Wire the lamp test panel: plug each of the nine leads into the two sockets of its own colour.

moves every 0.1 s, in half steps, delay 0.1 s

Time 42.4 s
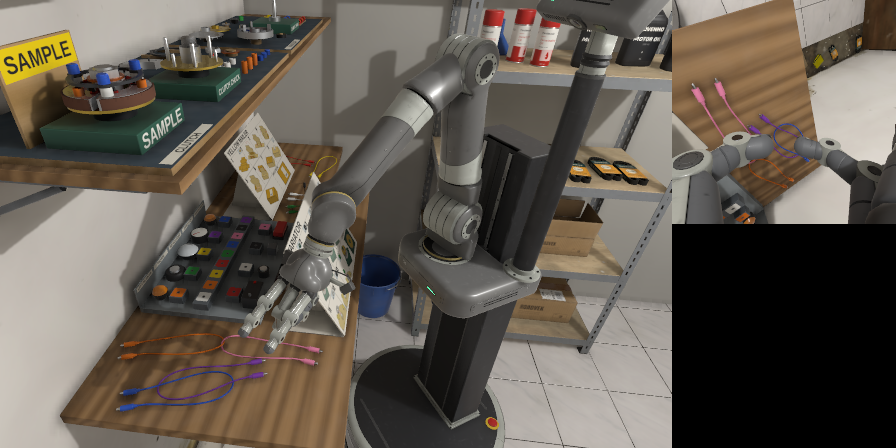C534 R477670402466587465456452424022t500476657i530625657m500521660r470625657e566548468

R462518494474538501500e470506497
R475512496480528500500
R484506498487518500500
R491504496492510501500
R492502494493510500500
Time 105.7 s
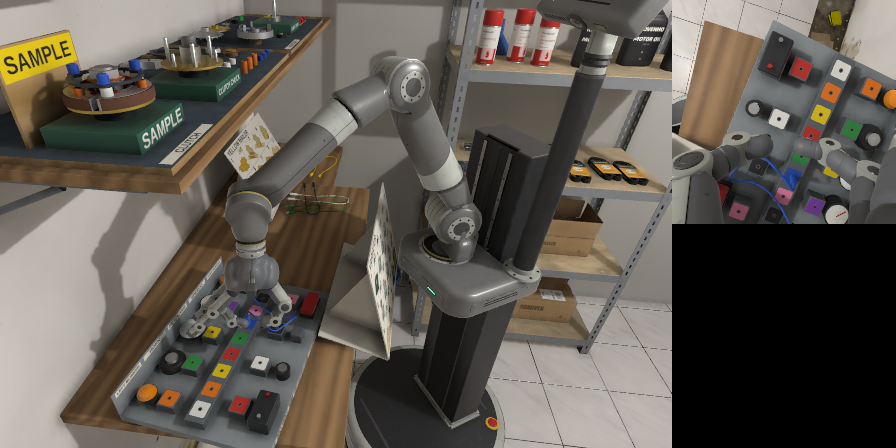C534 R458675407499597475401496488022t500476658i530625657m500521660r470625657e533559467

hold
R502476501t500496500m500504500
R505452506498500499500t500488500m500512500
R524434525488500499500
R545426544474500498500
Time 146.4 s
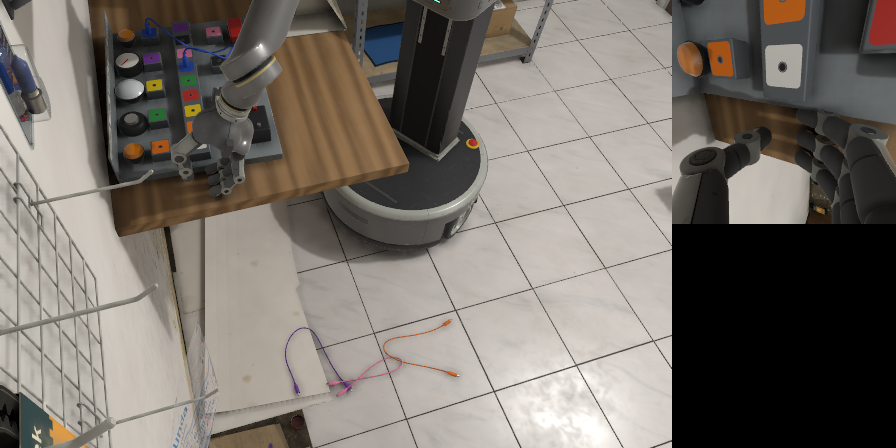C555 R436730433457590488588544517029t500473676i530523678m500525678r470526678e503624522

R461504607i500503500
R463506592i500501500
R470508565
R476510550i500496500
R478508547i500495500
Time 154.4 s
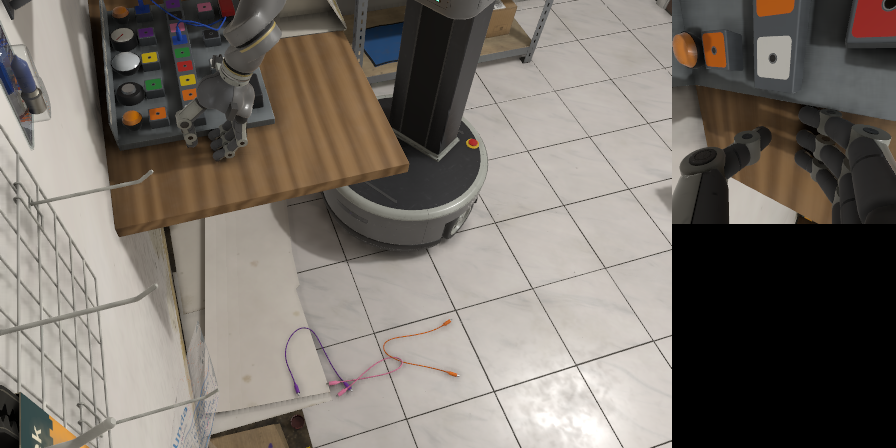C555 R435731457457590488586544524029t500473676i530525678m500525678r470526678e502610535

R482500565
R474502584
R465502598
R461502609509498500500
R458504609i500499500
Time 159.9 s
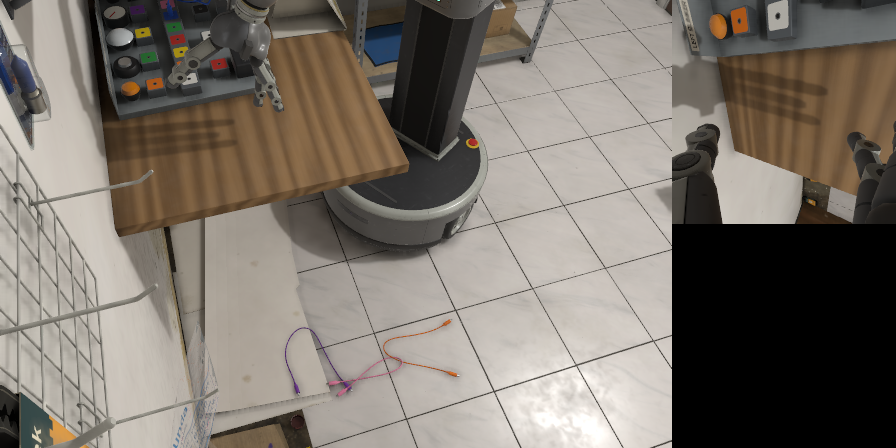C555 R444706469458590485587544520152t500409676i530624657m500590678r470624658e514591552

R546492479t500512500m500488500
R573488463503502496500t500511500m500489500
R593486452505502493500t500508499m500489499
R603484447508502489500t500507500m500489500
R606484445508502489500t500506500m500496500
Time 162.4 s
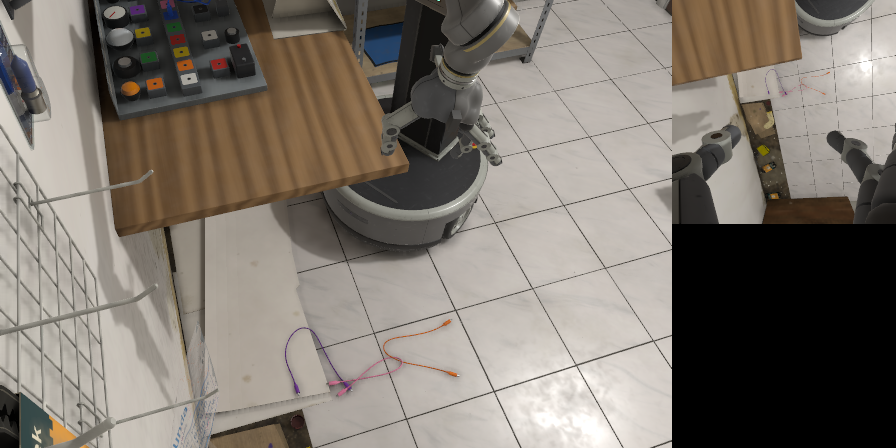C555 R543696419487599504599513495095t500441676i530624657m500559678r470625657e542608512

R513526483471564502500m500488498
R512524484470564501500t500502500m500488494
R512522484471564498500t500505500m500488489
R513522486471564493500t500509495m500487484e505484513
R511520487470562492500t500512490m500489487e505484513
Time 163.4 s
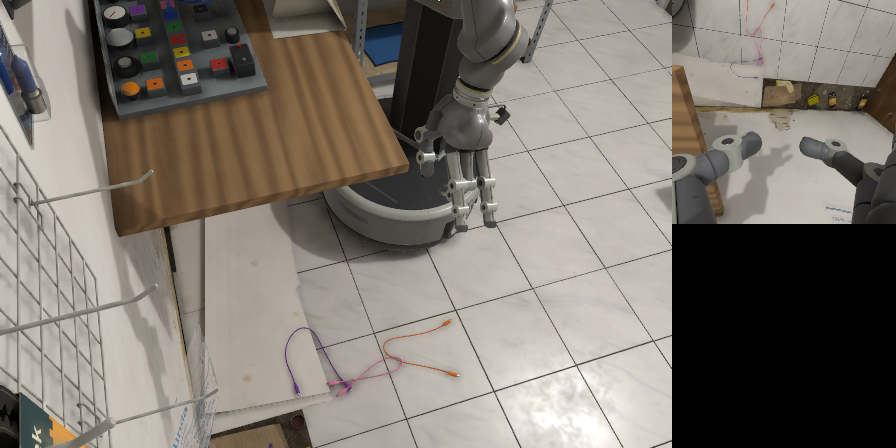C555 R550708410482594472533479408038t500465660i530624657m500526660r470625657e548600517

R510520490470556480500t500504500
R508520491471556477500t500504501
R508518489471554477500t500504501
R510518490471552477500m500499499
R510518490470552476500t500507498i500496504m500492496r500495504
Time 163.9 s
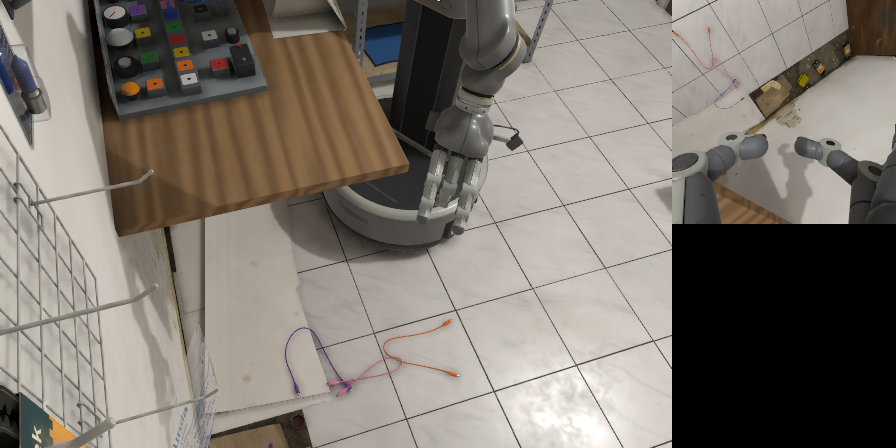C555 R552714406481587455470451418026t500472658i530624657m500522660r470625657e560598518

R509518488471550473500t500501500i500500499m500499500r500500501
R509518488473548472500t500505498i500496503m500492497r500496503
R509520488472548470500t500501501i500502498m500504502r500502498
R511524487468550468500m500504502
R513526486466550464500
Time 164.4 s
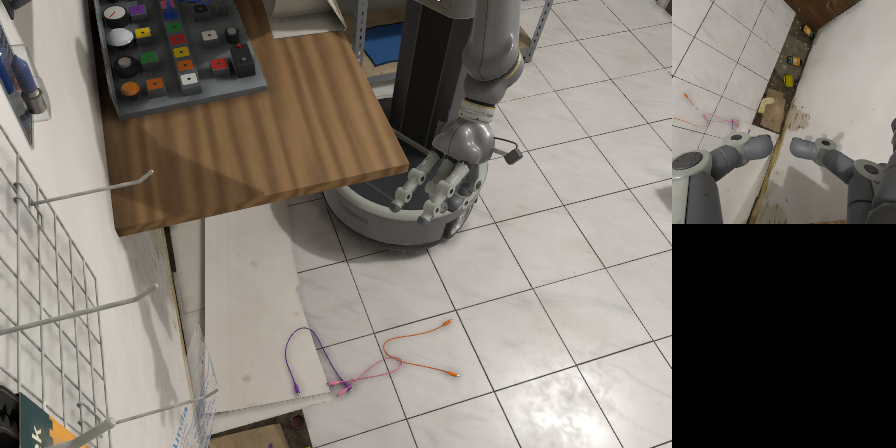C555 R555719403479580444428449453016t500476657i530622659m500516657r470622659e573600517

R513528483466552460500r500502499
R513530479464552456500
R516534475464548456500
R519538473465544458500
R513526481478528473500
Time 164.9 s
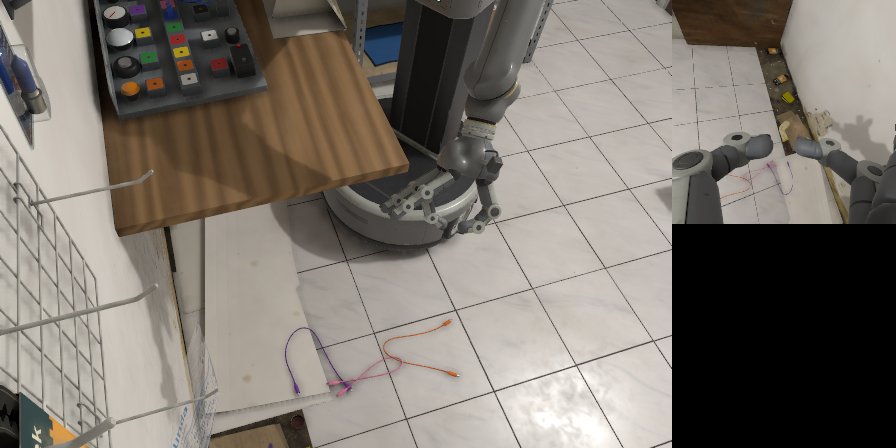C555 R560728396479567429402483513022t500476658i530624657m500521660r470625657e602617513

R503510494
R498500501497500499500
hold
hold
hold
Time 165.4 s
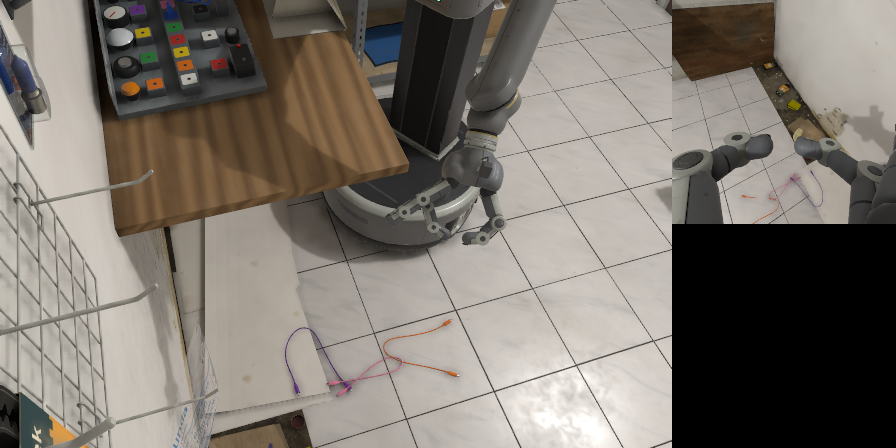C555 R561730394478564426403492522022t500476658i530624657m500521660r470625657e604619513

R498504501
R500510500e507514501
R500516500e508522502
R501524502e503524501
R501530502e500528500
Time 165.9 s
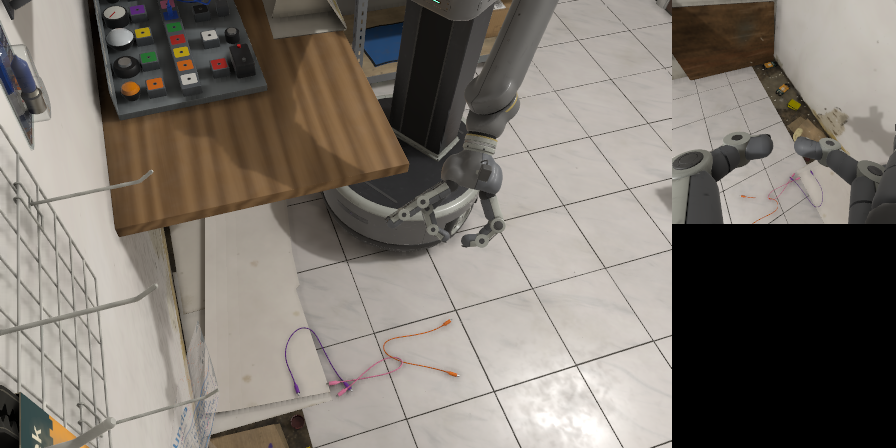C555 R561733394478564426403492522022t500476658i530624657m500521660r470625657e605623513

R500536500e500536500
R500542500e502542499
R500546500e503546498
R500546500e502544499
R500542500e500542500
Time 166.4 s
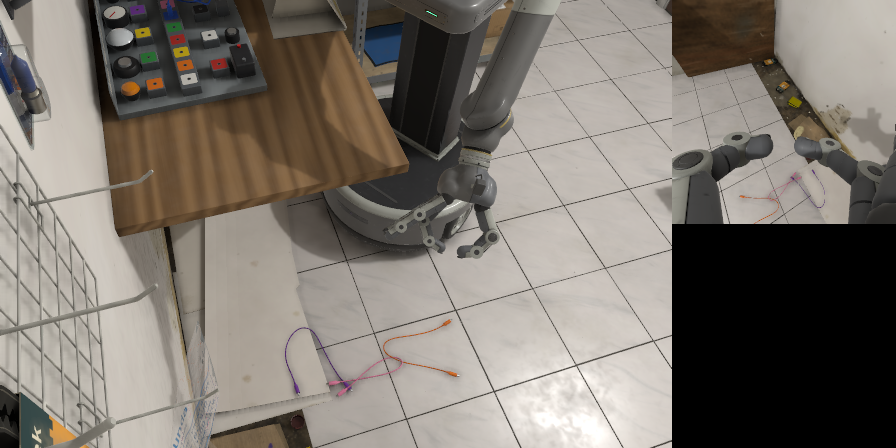C555 R561745395478564426403492522022t500476658i530624657m500521660r470625657e605635512

R500538500e500540500
R500538500e500538500
R500538500e500538500
R498536501e499536503
R501538502e499538503
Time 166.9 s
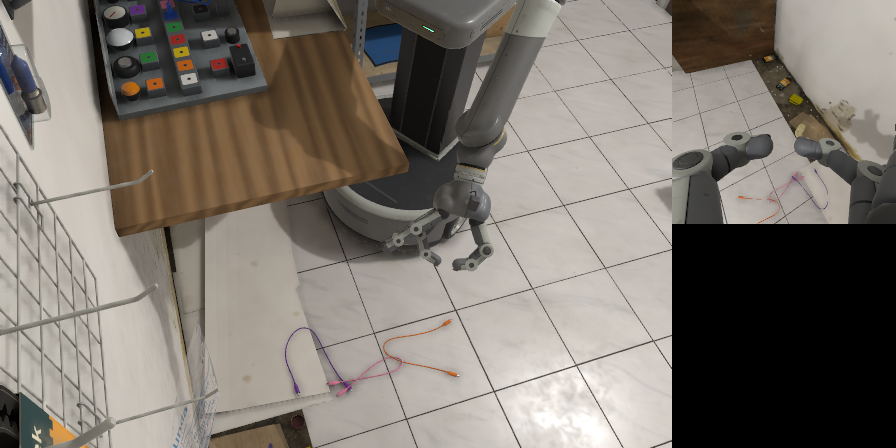C555 R561755394478564426403492522022t500476658i530624657m500521660r470625657e605644512

R501540502e500540500
R500540500e500540500
R500540500e500542500
R500542500e500544500
R500544500e500544500
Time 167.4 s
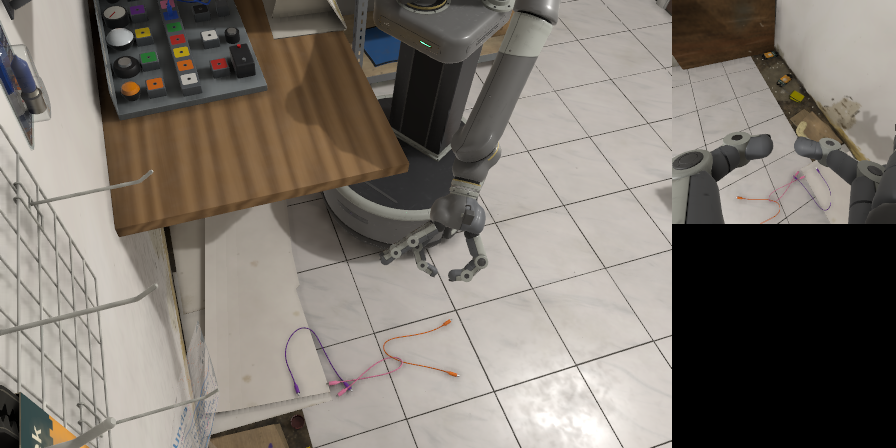C555 R561766395478564426403492522022t500476658i530624657m500521660r470625657e605655512

R498542501e500542500
R498542501e500542500
R500540500e500542500
R500542500e500542500
R500540500e500540500
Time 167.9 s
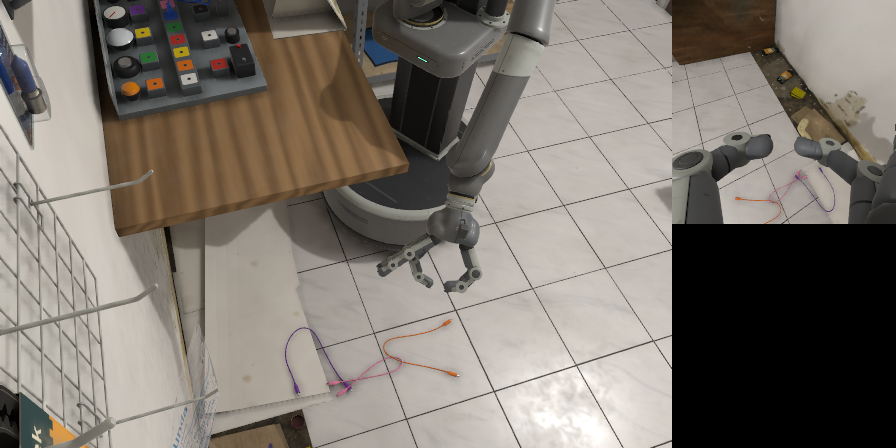C555 R561779395478564426403492522022t500476658i530624657m500521660r470625657e605667512

R500538500e500538500
R500536500e500536500
R500536500e500536500
R500536500e500536500
R500536500e500536500
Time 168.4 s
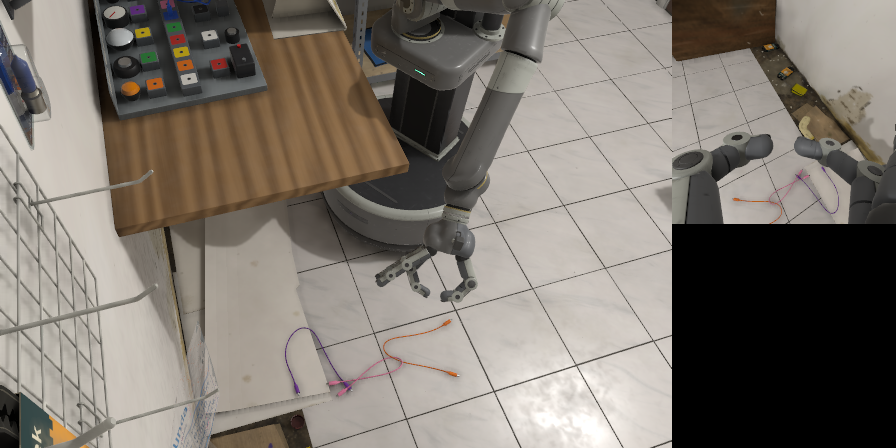C555 R561789395478564426403492522022t500476658i530624657m500521660r470625657e605678512

R500538500e500538500
R500540500e500540500
R500540500e500540500
R499536503e501538502
R499538503e501538502
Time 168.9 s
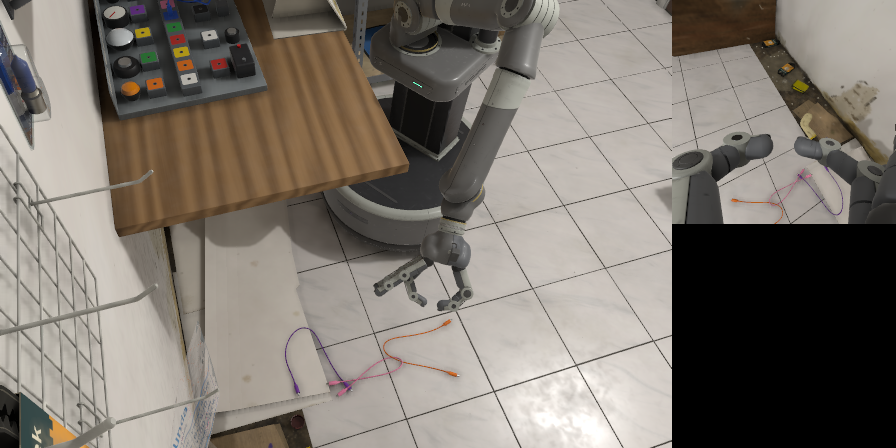C555 R561801394478564426403492522022t500476658i530624657m500521660r470625657e605691512

R500540500e500540500
R499538498e498538501
R500540500e498540501
R500542500e500542500
R500540500e500540500
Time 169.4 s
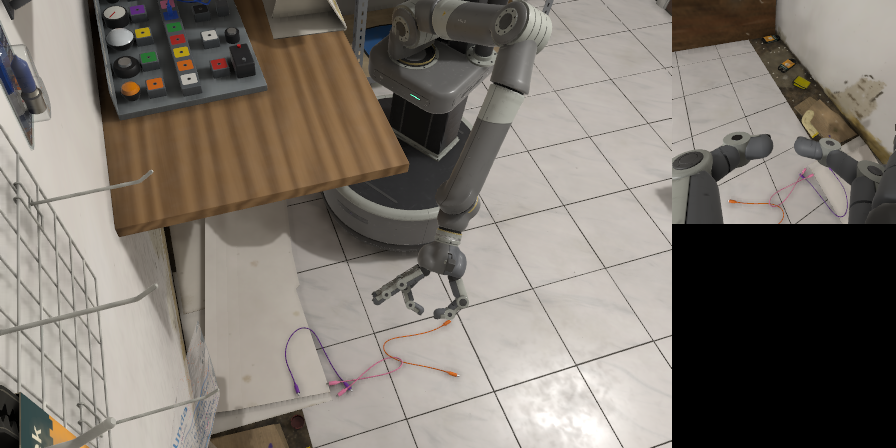C555 R561811395478564426403492522022t500476658i530624657m500521660r470625657e605700512

R500534500e499536503
R500526500e498530505
R500520500e497522504
R500514500e498514501
Re500506500
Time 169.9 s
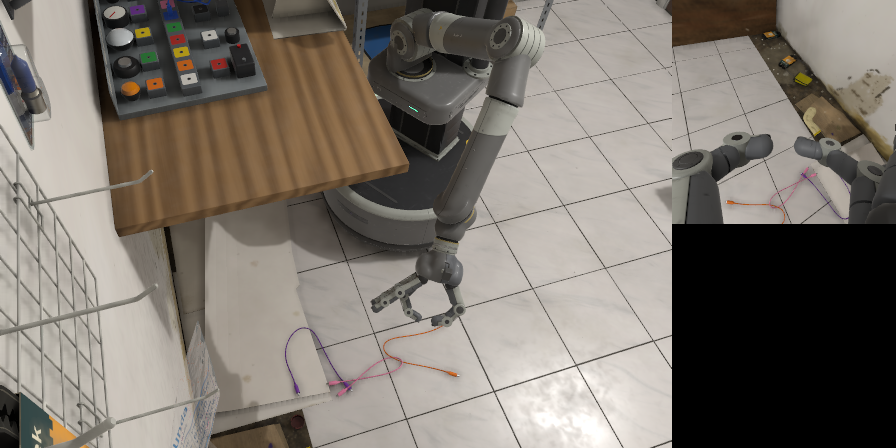C555 R561820394478564426403492522022t500476658i530624657m500521660r470625657e604710513

hold
hold
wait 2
R500506500
R500512500e502512499
R498520501e501520502
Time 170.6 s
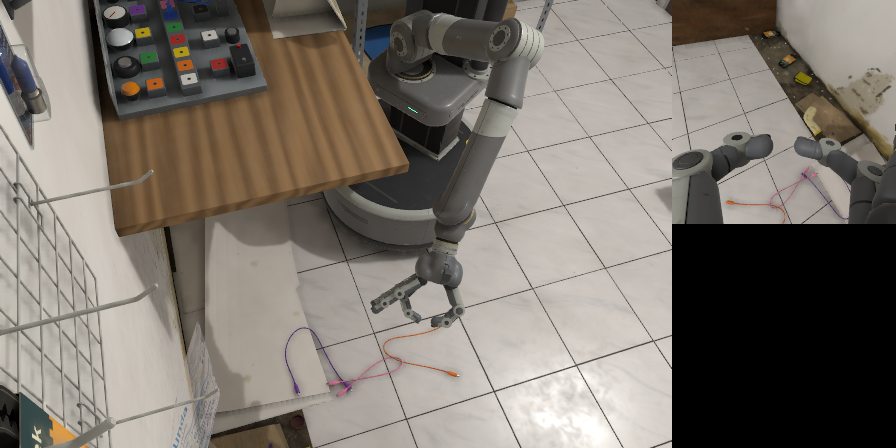C555 R561821394478564426403492522022t500476658i530624657m500521660r470625657e605711513

R499526503e499526503
R500530500e500530500
R500536500e502536499
R500544500e502542499
R500550500e503548496
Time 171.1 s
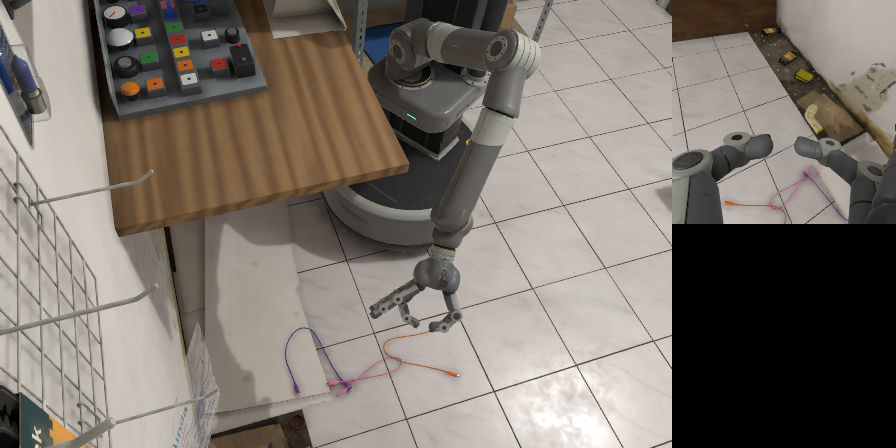C555 R560829395478564426403492522022t500476658i530624657m500521660r470625657e605718513

R500544500e502544499
R500542500e500542500
R500540500e500540500
R500540500e500540500
R500538500e501540502
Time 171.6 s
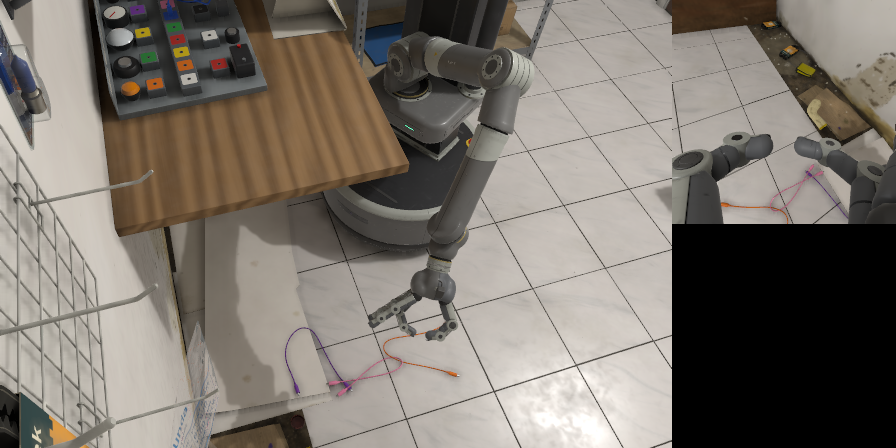C555 R560842395478564426403492522022t500476658i530624657m500521660r470625657e605730512

R500540500e500540500
R500538500e500538500
R500538500e500538500
R500540500e500540500
R500538500e500538500
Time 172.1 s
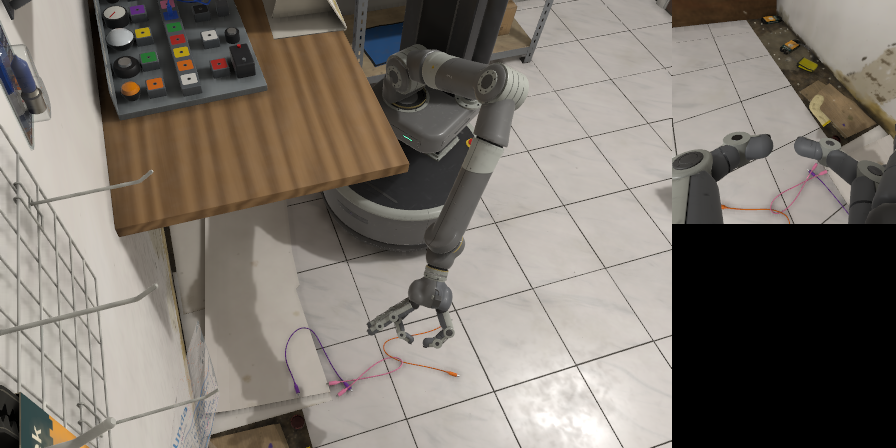C555 R561853395478564426403492522022t500476658i530624657m500521660r470625657e605742512

R500536500e500536500
R500536500e500536500
R501538502e500538500
R500538500e501538502
R500538500e500538500
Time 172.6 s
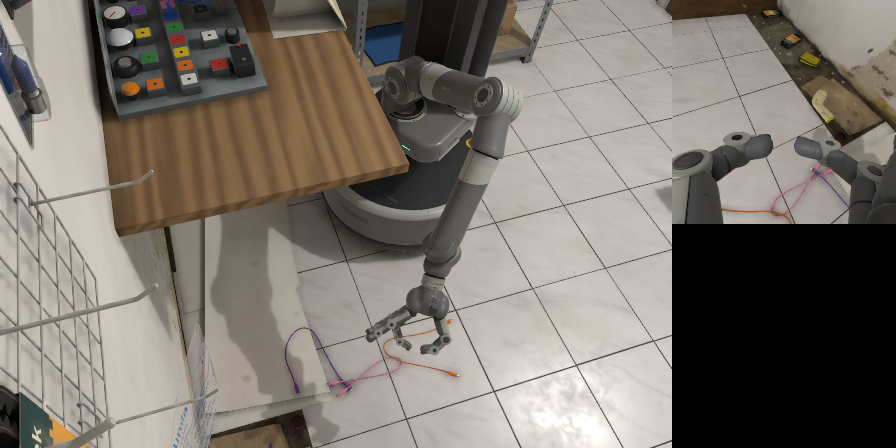C555 R561863395478564426403492522022t500476658i530624657m500521660r470625657e605752512

R500538500e500538500
R500538500e500538500
R500538500e500538500
R500536500e500536500
R500536500e500536500
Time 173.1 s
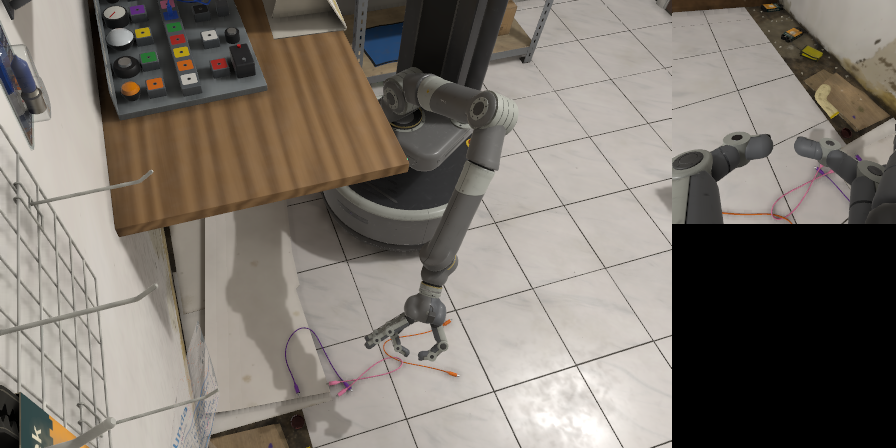C555 R561874394478564426403492522022t500476658i530624657m500521660r470625657e605763512

R500536500e500536500
R498536501e501536502
R500534500e499536503
R500540500e500540500
R500538500e500538500
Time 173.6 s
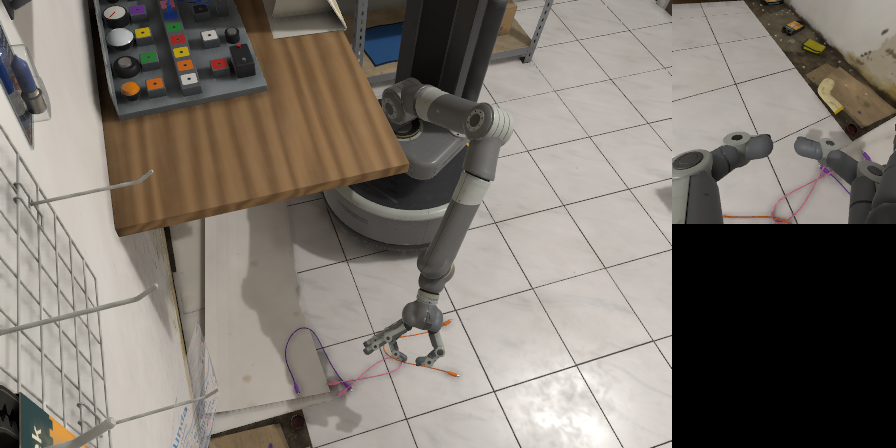C555 R561885394478564426403492522022t500476658i530624657m500521660r470625657e605776512

R500538500e500538500
R500536500e501538502
R500540500e500540500
R500538500e498538501
R500542500e500540500
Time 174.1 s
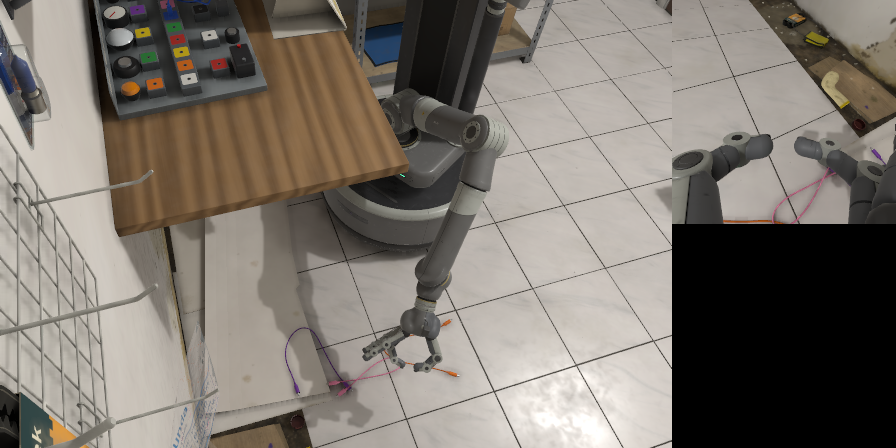C555 R561895394478564426403492522022t500476658i530624657m500521660r470625657e605784512

R501540502e500540500
R500540500e500540500
R500536500e500538500
R500532500e499534503
R500526500e498530505
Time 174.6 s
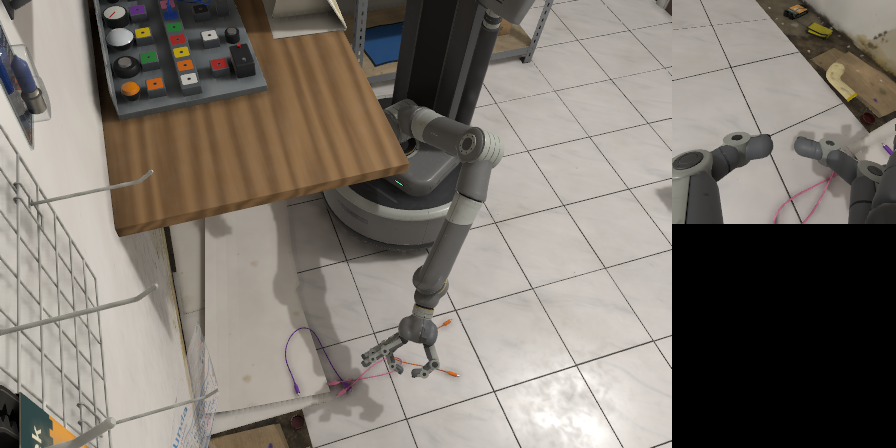C555 R561907395478564426403492522022t500476658i530624657m500521660r470625657e605795512

R500520500e497522504
R500510500e498510501
hold
hold
R480510505501498506500
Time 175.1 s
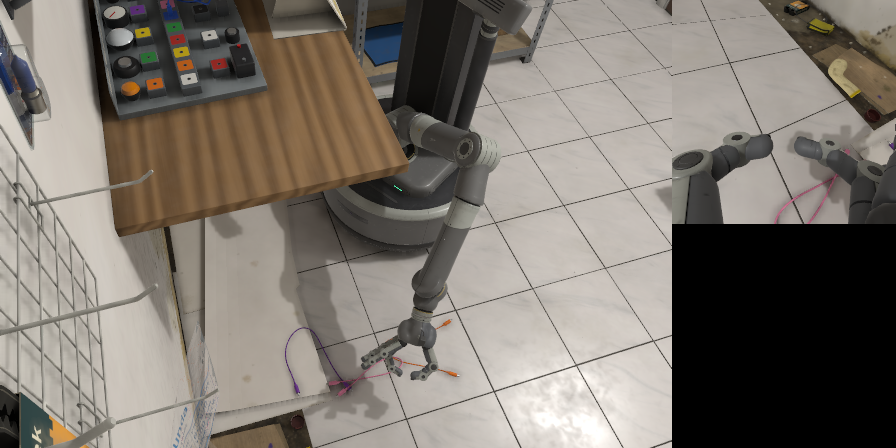C555 R561911395478564426403492522022t500476658i530624657m500521660r470625657e604800513

R456518507499494514500
R430530503499484526500
R412536495499478535500
R399542495498480538500
R394540500494484538500e517606465
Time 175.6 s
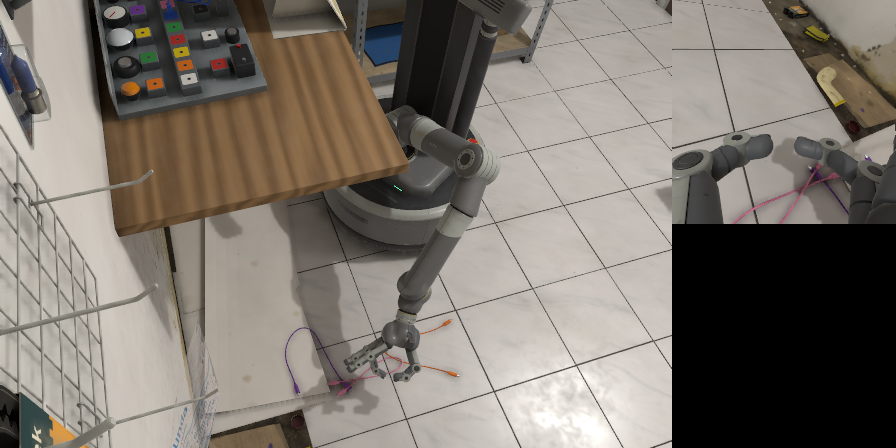C555 R546917395475559424404474511022t500476658i530624657m500521660r470625657e605809508

R392538508495488532500e506604467
R394538516497490523500e481582467
R395538525499492510500e444550462
R394542532503492501500e416524460
R395540534503488489500e383506460
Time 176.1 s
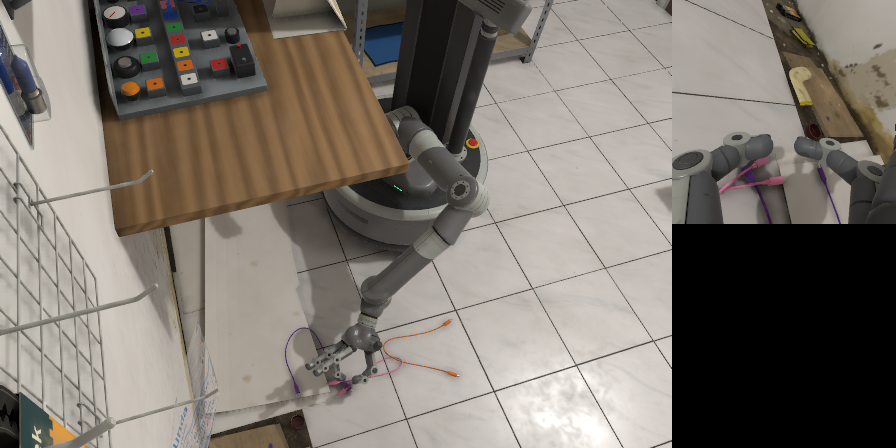C555 R516928397471551419413451501022t500476658i530624657m500521660r470625657e600831498

R400538534501482481500e360504464
R408534531499478478500e347506474
R416526527497476474500e341508486
R425518526495472471500e337512500
R436512525493470472500e339522512
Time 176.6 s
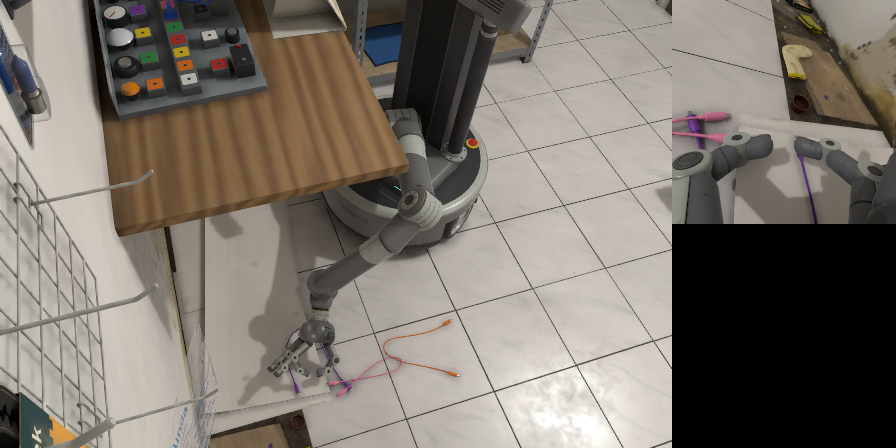C555 R490937405493554416407466485022t500476658i530624657m500521660r470625657e563834489

R445518520493478476500e375532518
R453526515496488484500
R472520507
hold
R501498497500500500500
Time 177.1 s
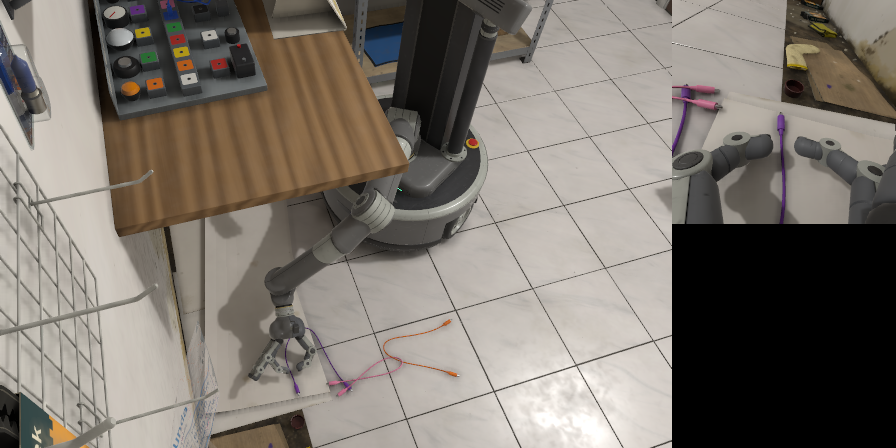C555 R477943410517549415406481471022t500476658i530624657m500521660r470625657e534841492

hold
R501500497
R502508487500498500500
R507516475500496500500
R507520471500496500500
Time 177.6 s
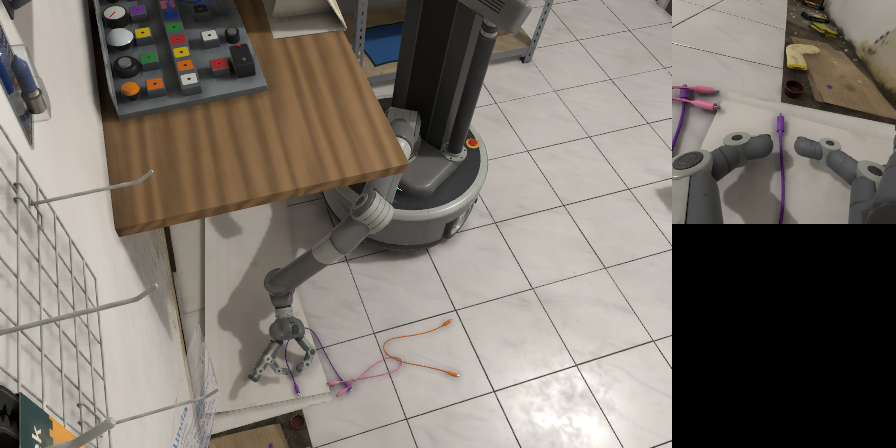C555 R477944407518549415407482470022t500476658i530624657m500521660r470625657e533844492

R506520469500496500500
R506520467
R507520468500498500500
R505514476
R502512487
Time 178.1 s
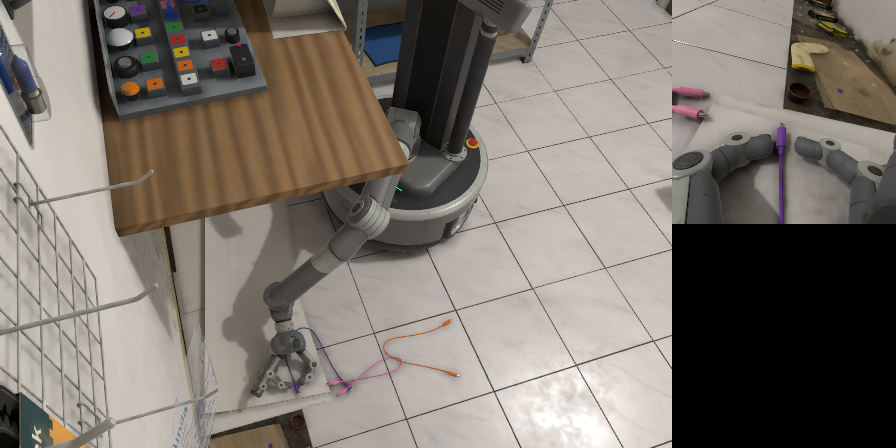C555 R479948399521549416408482466022t500476657i530624657m500521660r470625657e532850492

R502512492
hold
hold
Rt500503501m500497500
Rt500505501m500495500
hold
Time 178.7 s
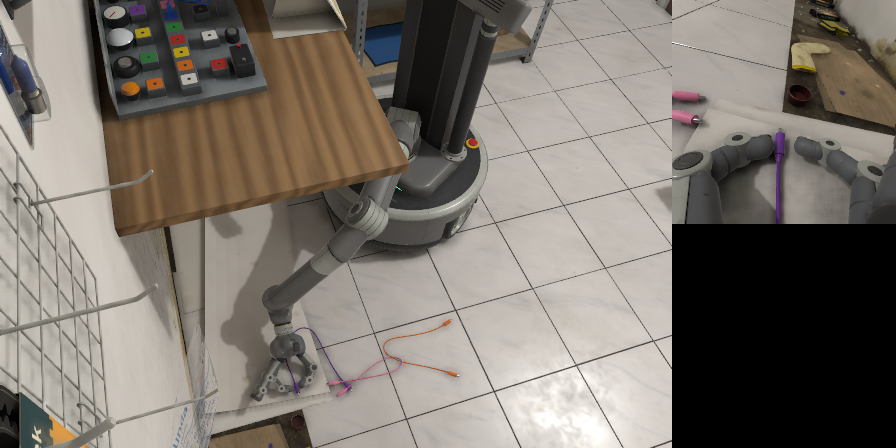C555 R479949398522550416407483466021t500477657i530624657m500521660r470625657e531851493

Rt500504501m500495500
Rt500504500m500495500
Rt500504500m500495500
Rt500499500m500495500
Rm500495500
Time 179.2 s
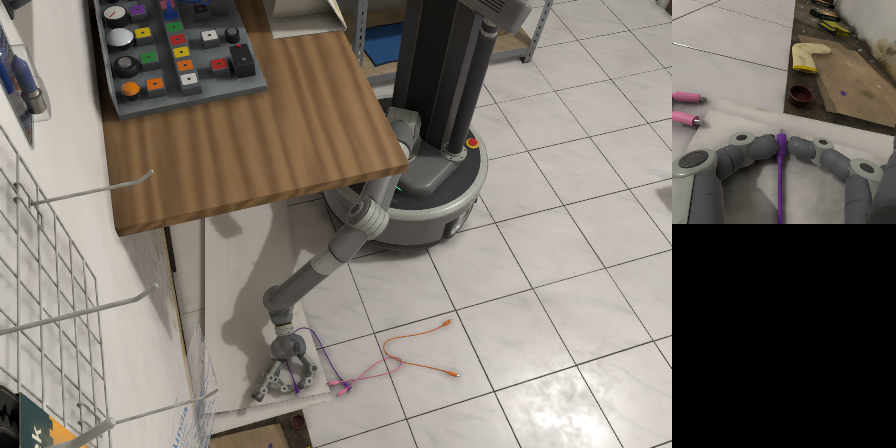C555 R480949397522550416407483466008t500481658i530624657m500513660r470625657e532851492

Rm500495500
Rt500502500m500498499
Rt500507498i500496504m500492495r500497502
Rt500513495i500493506m500485490r500494505
Rt500517492i500493506m500479486r500492507
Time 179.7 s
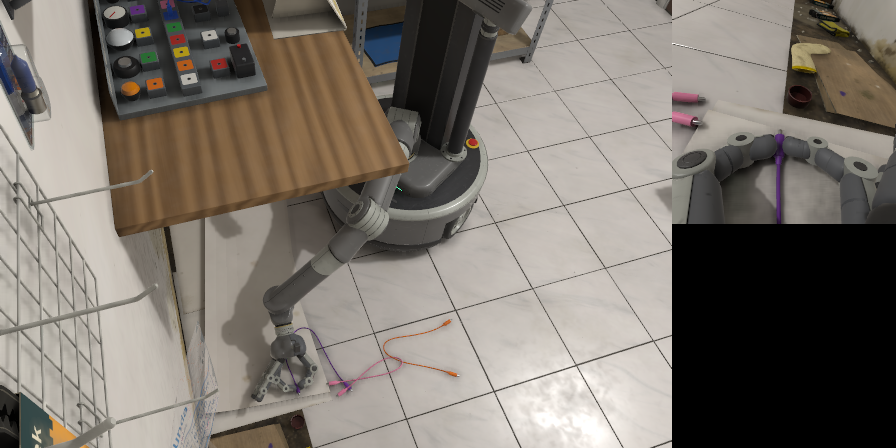C555 R480949397522550416407483466005t500480657i530624657m500508660r470624658e532851492

R498504501i500492506m500479485r500492506e505508497
R498498501i500492506m500478485r500492506
R499492503i500492506r500492506
R501484502t500516490i500492505r500492505
R502474499t500515491i500492505m500479485r500492505
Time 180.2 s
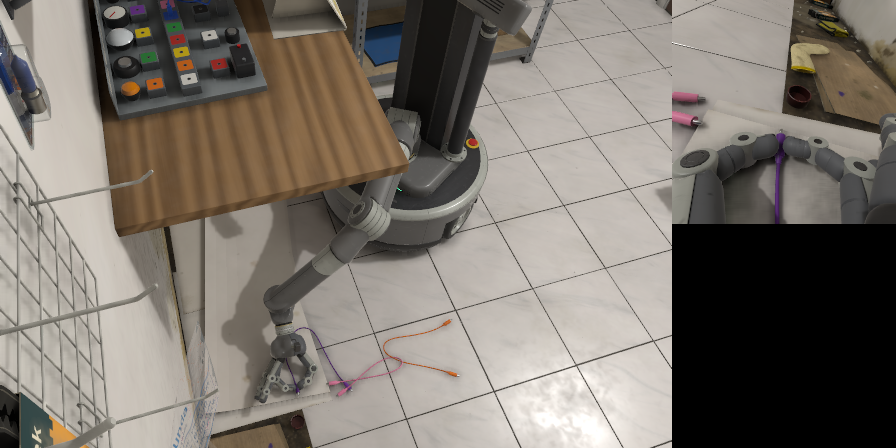C555 R480948398521550416407482467004t500482659i530611668m500509660r470613667e533850492

R500470500t500511493i500492505m500483489r500492505
R498480501t500508495i500492505m500489493r500492505
Ri500492504r500492505
Ri500496502
Ri500498501
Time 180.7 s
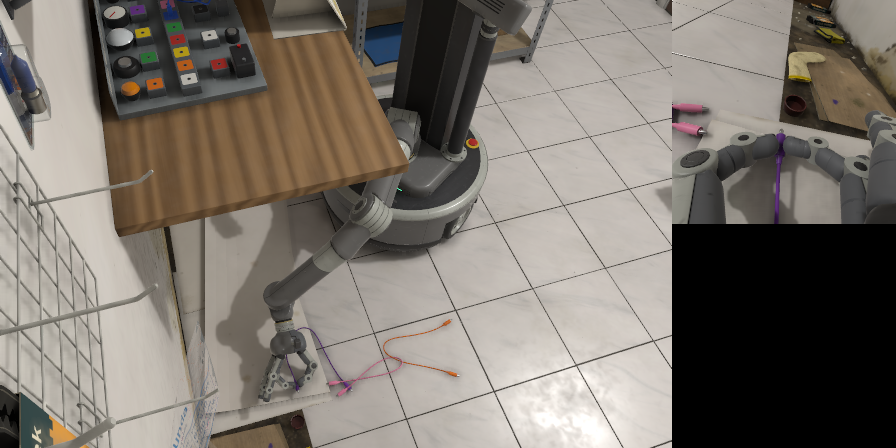C555 R480943398521549416407482467004t500482659i530601674m500509660r470602674e534846492

R500498500i500497501m500488493r500499500
R500480500t500509495i500498501m500487492
R503456501e514470497
R512428500498502501500i500498501r500498501e532444496
R529414498498506505500
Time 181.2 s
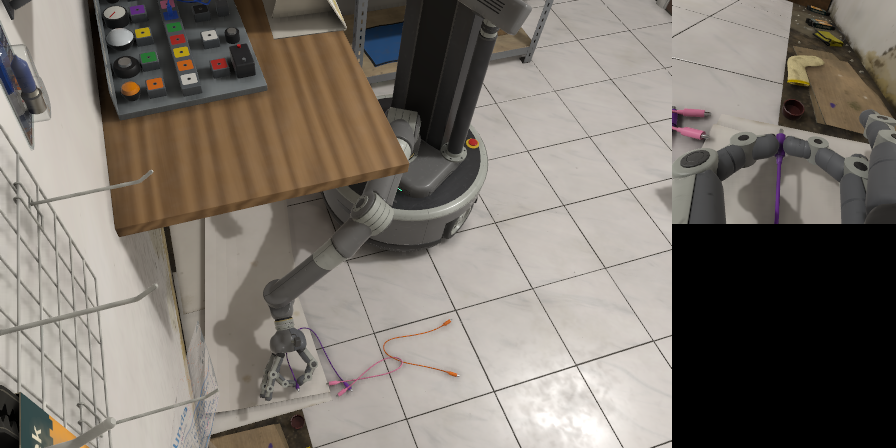C555 R480938398521549415407482467004t500482659i530597676m500509660r470598675e535843492

R559426494509510511500t500510494i500499500m500485491r500497501e580402499
R591452495520512514500t500512493i500499500m500483489e602396507
R597458493519518517500t500514492m500480487e622408514
R586452493513526518500t500515491m500478485r500499500e637430519
R566434490501536513500t500517489m500476483e638444528
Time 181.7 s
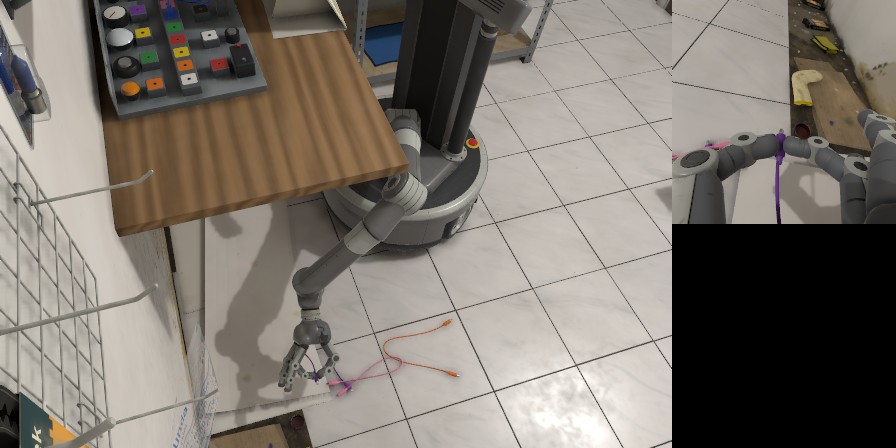C555 R497921397506558418407474475004t500482659i530595676m500509660r470595676e559818493

R547416490491546508500t500518488m500473480e631454536
R544404493486548499500e616452547
R552398498486546492500e596444556
R565404498492540486500e570434564
R580414496496530481500e544428565
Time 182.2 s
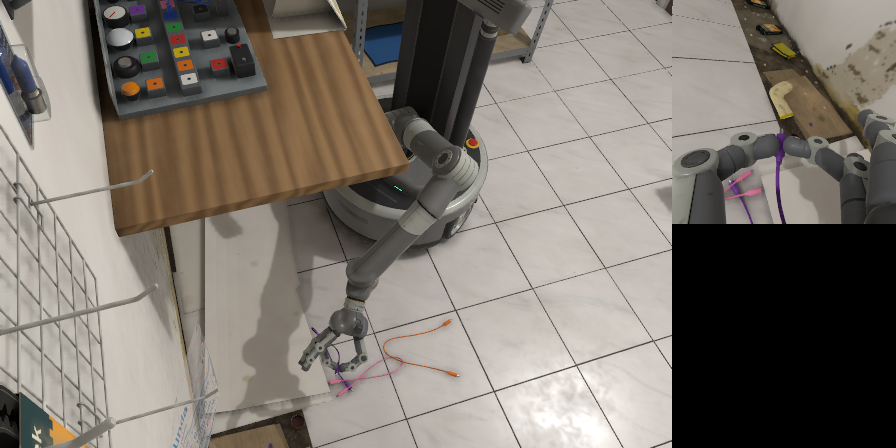C555 R511897396472552419405472515004t500482659i530595676m500509660r470594676e591803505

R593426494501522481500
R598436491505518484500
R601444491506514485500
R602450493507510487500
R582454495508508489500
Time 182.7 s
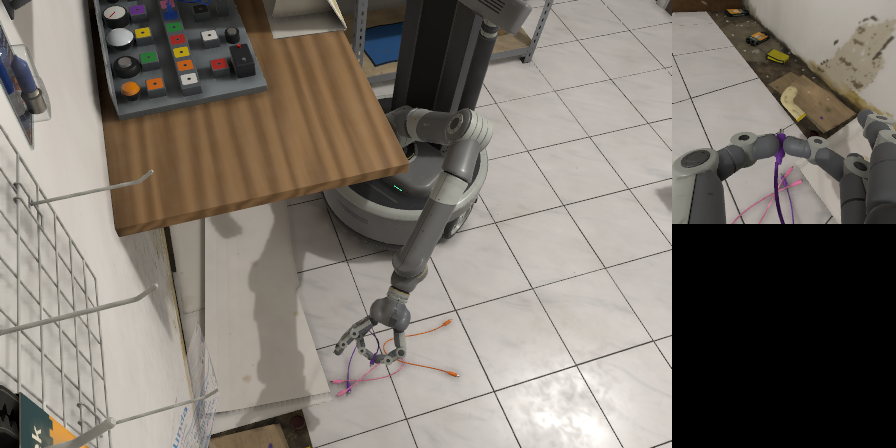C555 R536878395465558427407487535004t500482659i530595676m500509660r470594676e596785521

R560460496507504492500
R533474497504502495500
Rt500516489i500498501m500477484r500499501
Rt500513492i500495502m500482489r500495502
Rt500509494m500487493
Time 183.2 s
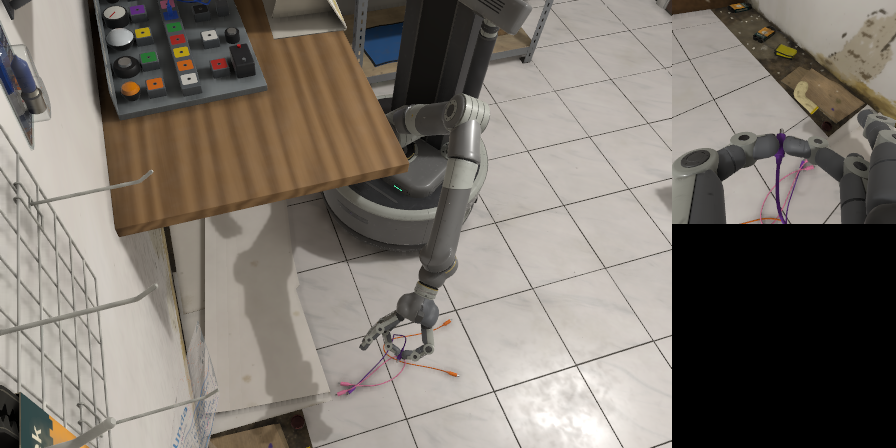C555 R551870394465564431408491538004t500482659i530594676m500509660r470594676e594778527

Ri500499500r500498501
Ri500502499m500487492r500502499
hold
hold
hold
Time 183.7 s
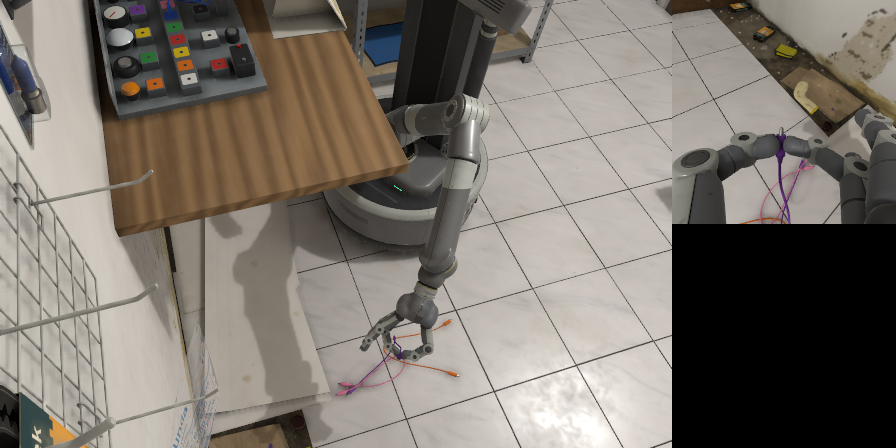C555 R550870394465564431408491538004t500482659i530592677m500509661r470592677e593778527

hold
Ri500502499r500502500
hold
R500498500
R500494500
R500488500e493484499
R500480500e495474498
R501472502e499470498
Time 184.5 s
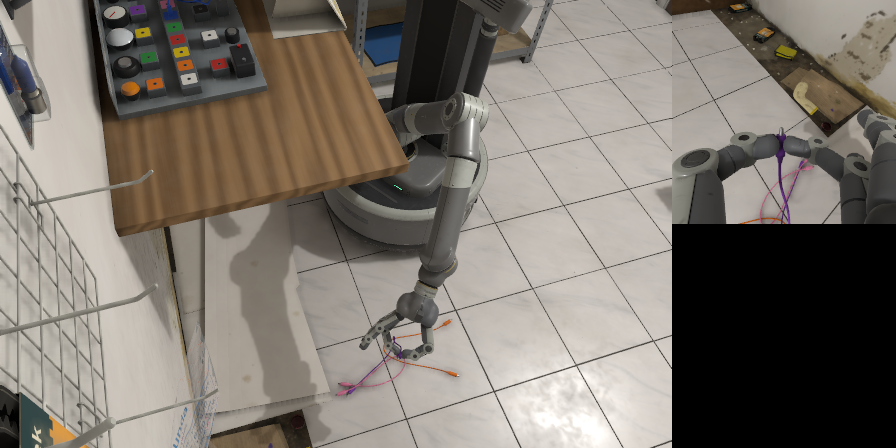C555 R550867394465564431408491538004t500482659i530594676m500509661r470595677e593775527

R503468501502500499500e500466500
R500458500e500460500
R500452500e498456501
R500448500e496454505
R500450500e495456503
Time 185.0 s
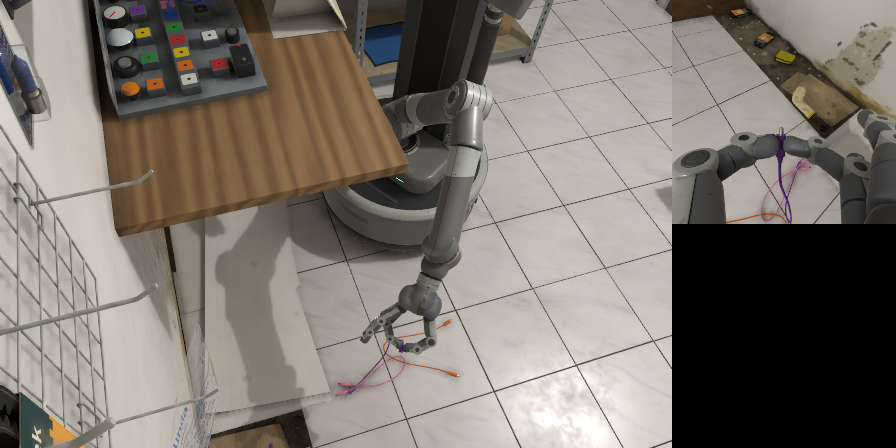C555 R551856394466564432408491538004t500482659i530594676m500509661r470595677e592767527

R500458500e498458501
R500460500e500460500
R500462500e500460500
R500460500e500460500
R500460500e500460500
